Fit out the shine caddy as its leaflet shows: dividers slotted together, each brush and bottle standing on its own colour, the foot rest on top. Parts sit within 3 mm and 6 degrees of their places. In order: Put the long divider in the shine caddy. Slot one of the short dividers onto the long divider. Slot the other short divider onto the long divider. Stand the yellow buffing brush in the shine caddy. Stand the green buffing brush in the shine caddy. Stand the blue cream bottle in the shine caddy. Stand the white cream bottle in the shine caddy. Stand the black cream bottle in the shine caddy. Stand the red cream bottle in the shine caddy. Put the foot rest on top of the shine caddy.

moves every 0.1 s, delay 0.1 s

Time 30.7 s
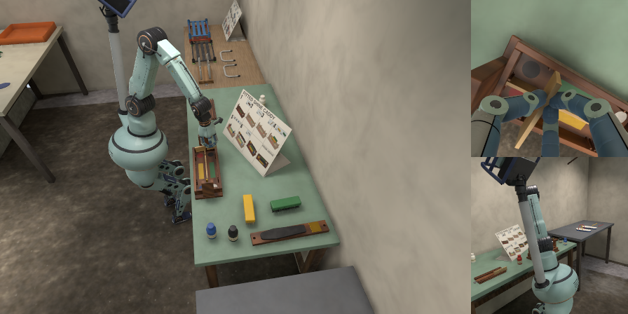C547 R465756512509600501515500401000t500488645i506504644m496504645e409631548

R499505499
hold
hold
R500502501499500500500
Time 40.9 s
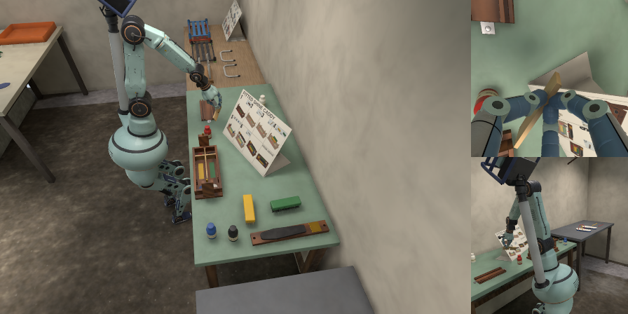C547 R473741578538592512588468464000t500489646i505504645m495504646e385624562

R516500437500518498500
R512500435500518498500
R507501435500518498500
R502502436500518499500
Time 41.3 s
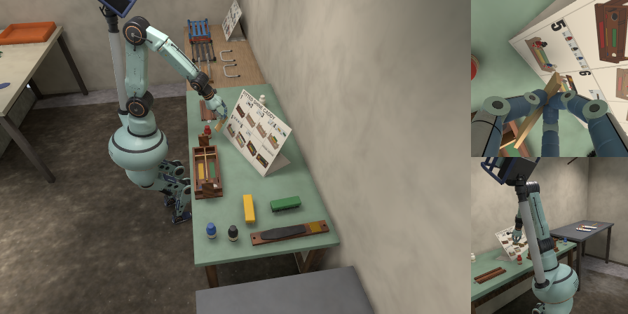C547 R481740551543590503574467442000t500489646i505504645m495504646e390625561

R496502435499518499500
R491503437500517500500
R485503437500518500500
R480505438500518501500
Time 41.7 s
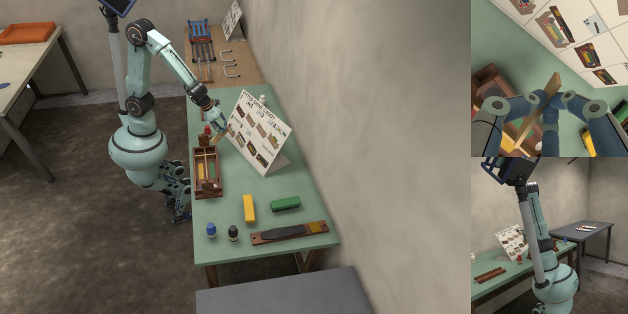C547 R480740524543590493557467425000t500489646i505504645m495504646e394626558

R477506441502518504500
R475508441505518508500
R479514441507517512500
R489521442510517515500
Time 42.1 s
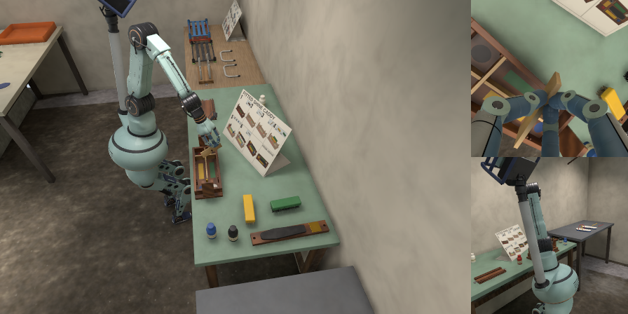C547 R471742498536592487537473411000t500489646i505504645m495504646e399627551

R498525447511516515500
R503526453511514513500
R505526466508510510500
R504527479505507506500
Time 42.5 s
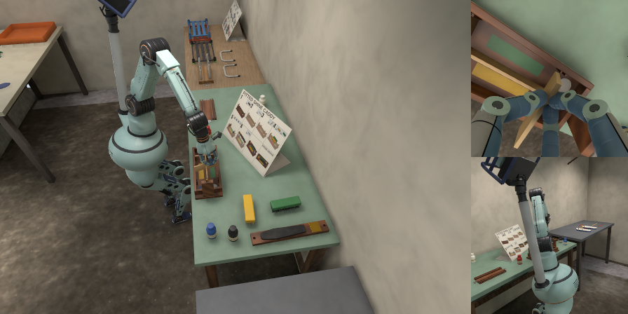C547 R469752475514599497520494402000t500489646i505504645m495504646e414637531

R502521490502504503500
R500510496
hold
hold
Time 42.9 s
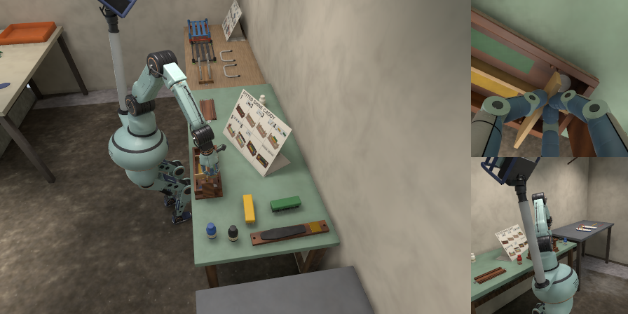C547 R470761470508600501513500401000t500489646i505504645m495504646e421644523

hold
R502502500500499501500
R504504500
R503506500500499500500
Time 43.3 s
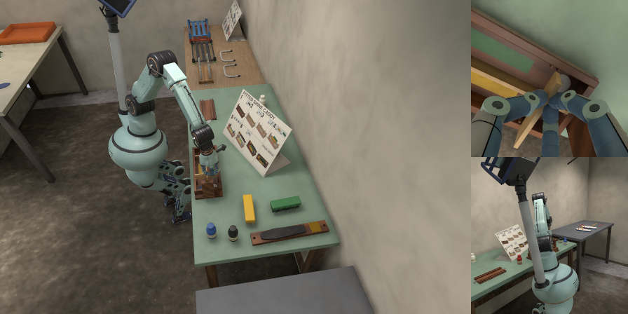C547 R470761470507600501514500401000t500489646i505504645m495504646e421644523

R500507500
R497505500500500499500
R497503500
R498503500500500502500
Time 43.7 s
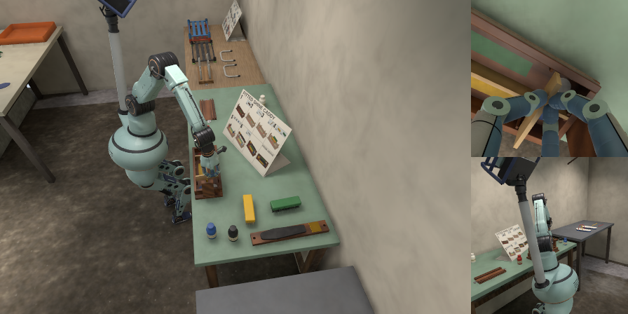C547 R470763470508600501515500401000t500489646i505504645m495504646e422645522

R501504500499500505500
R502505500499500506500
R502504500499500506500
R501502500
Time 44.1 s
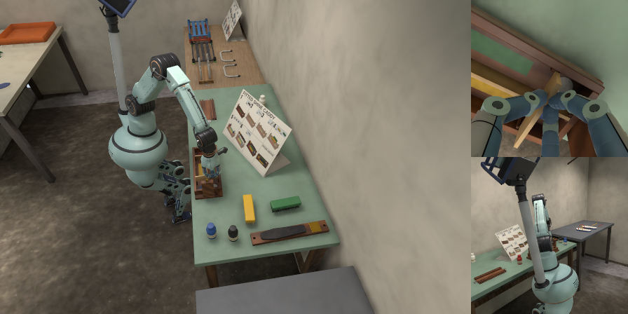C547 R470765470502600500515500401000t500489646i505504645m495504646e424647521

R500501500
hold
hold
R501501500500500501500
R502502500
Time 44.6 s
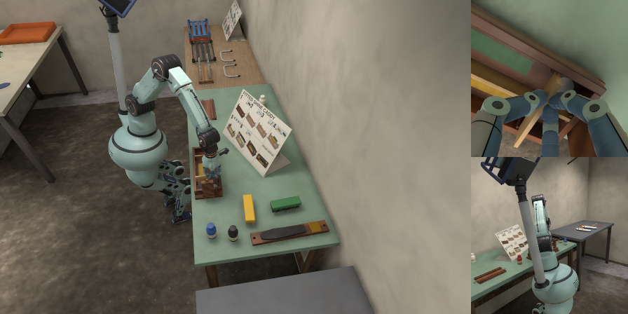C547 R470766470499600499515500401000t500489646i505504645m495504646e425648521

R502507500
R501512500
R500514500
R500512500
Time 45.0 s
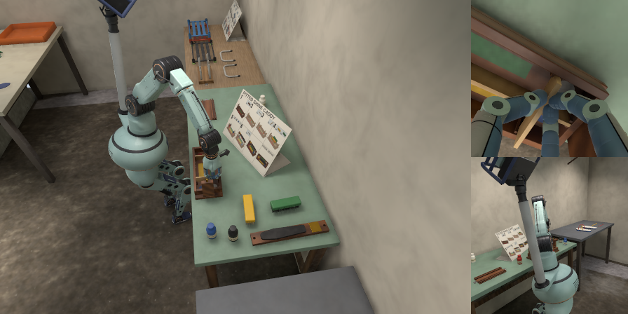C547 R471769470498600500515500401000t500489646i505504645m495504646e427650520

R500508500
R500505500
R500503500
hold
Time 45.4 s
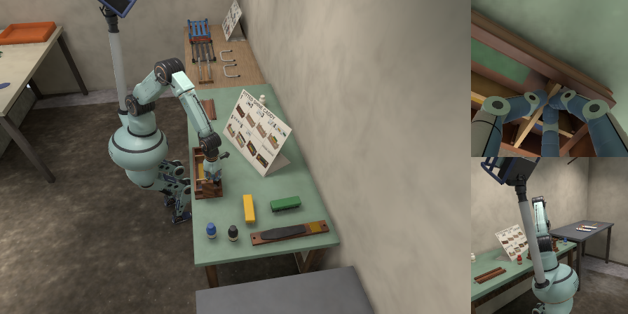C547 R470772470498600499515500401000t500489646i505504645m495504646e428651519

hold
Rt500516491i481488486m519488486
Rt500499500i499500500m501500500
Rt500498500i502501500m498501500
Rt500496500i503502500m497502500
Rt500495500i506503500m494503500
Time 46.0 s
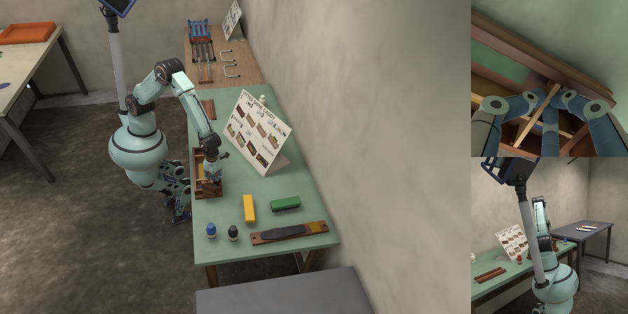C547 R471772470499600499515500401004t500486647i506506646m493506647e428651519

R500498500500499500500t500495500i506502501m494503500
R500487500t500498500i506502501m494502500
R500474500499500500500t500501500
R500464501497501497500
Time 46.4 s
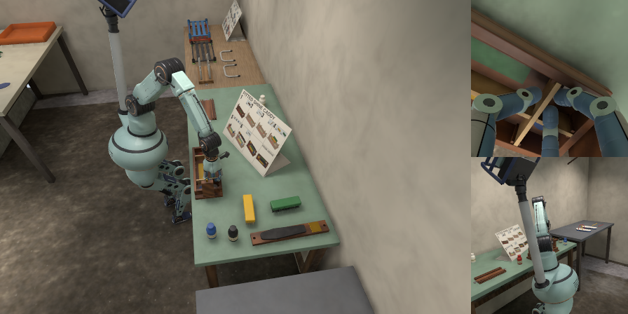C547 R471771470499600499516500401016t500481646i512508646m488508646e427650520

R499459501495500493500
R498457501491500489500i501500500
R498460502488500485500
R498463502487500484500
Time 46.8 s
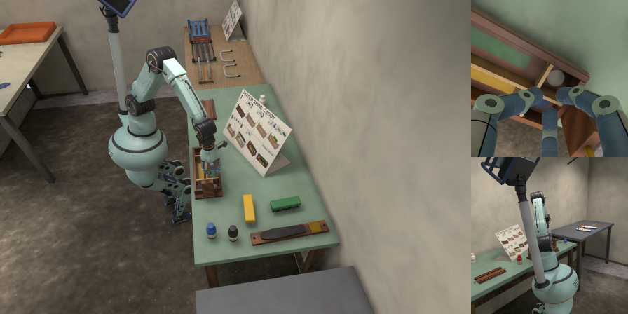C547 R471754470509599491515490402017t500483646i514509647m486509646e418640529

R498466502487500485500
R499472501489500487500
R500478501492500489500
R499487500495500494500
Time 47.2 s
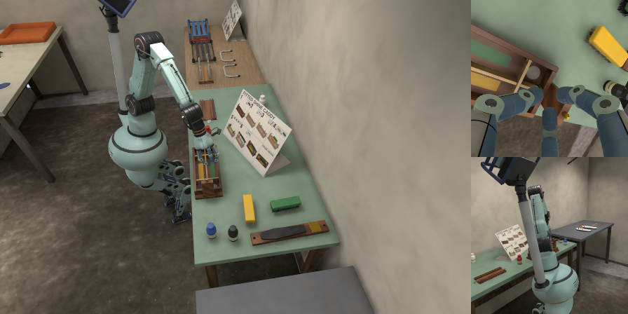C547 R471739470530592474510469405018t500483647i515509647m486509646e405631541

hold
hold
hold
hold
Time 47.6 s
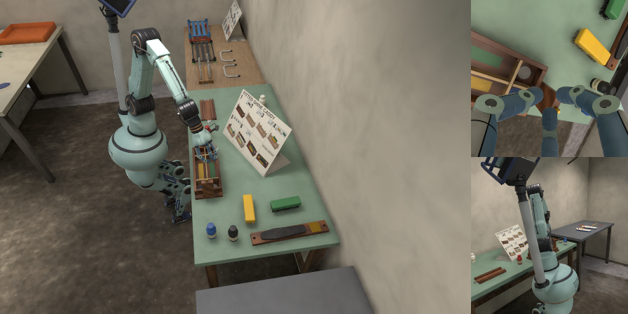C547 R471735470535589470508465407018t500483647i515509647m486509646e402629544

hold
B499498500
B498495500
B497491500
B496488500
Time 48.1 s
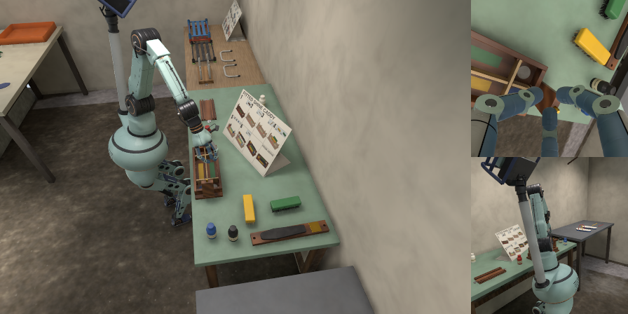C547 R471735469535589470508465407018t500483647i515509647m486509646e402629543

R501500500 B494484500
B492481500
B491477500
B491475500
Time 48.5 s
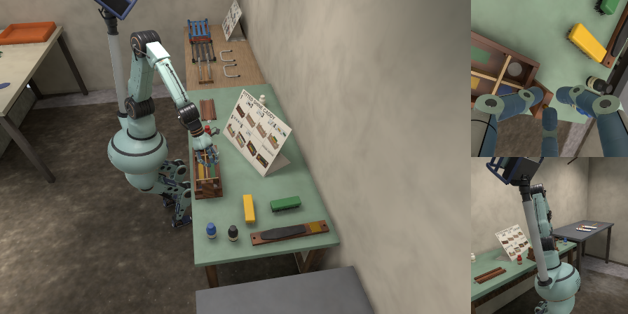C547 R472735462535589470508465407018t500483647i515509647m486509646e404629536

B490472499
B489470499
B487467500
B487465500
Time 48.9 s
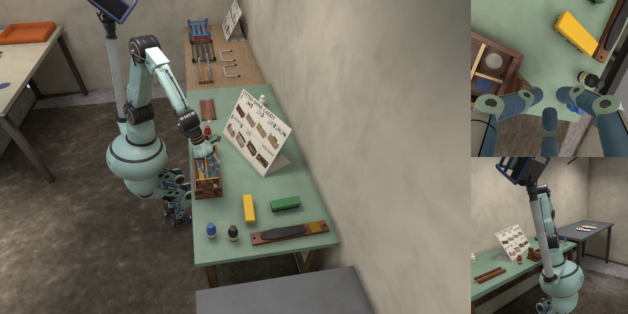C547 R474735450535589470508465407018t500483647i515509647m486509646e406629524

B486464500
B486463500
B486462500
B485461499
